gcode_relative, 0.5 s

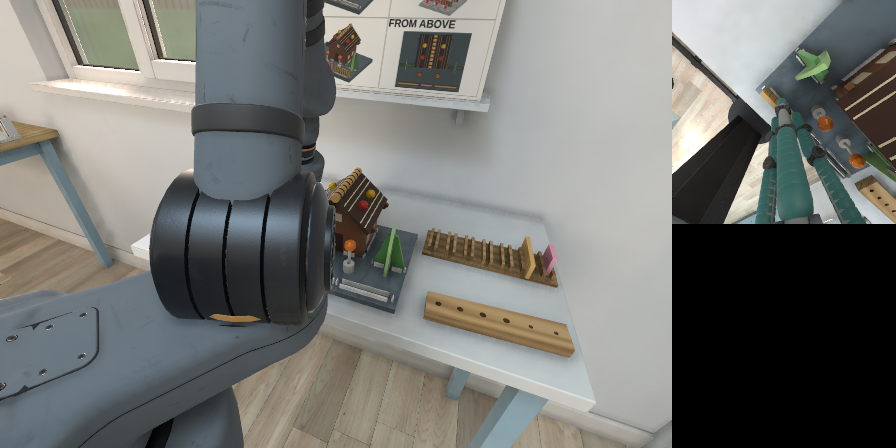R 438 54 880, -1 21 -98, 100 -1 -1, 25. Base. Camera 48 -207 1248, 77 29 -56, 36 -93 1

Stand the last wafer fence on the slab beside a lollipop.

G91 G1 X-1.7 Y-58.5 Z60.8 A-0.2 B-0.1 C-14.1 S29.6
